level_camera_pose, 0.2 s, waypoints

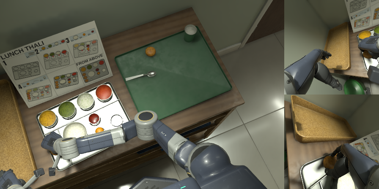R -374 1327 230, 0 100 0, -91 0 41, 28, tips 16 17 124, 15 75 125, 6 45 63, -10 43 56, -22 42 51. L -447 1170 82, 0 100 0, 80 0 -60, 96, tips 15 12 123, 21 -106 124, 4 -106 125, -13 -107 122, -28 -104 102. Base. Camera 1369, 0 94 34, 100 0 0
R406832308500600500409500541028t500500500i500500500m500500500r500500500l500500500 L388792270500600500580500440096t500500500i500500500m500500500r500500500l500500500 B500500500

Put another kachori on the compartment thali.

R407834308500600500409500541013t501509499i501491499m500499500l501499501 L388792270500600500580500441096
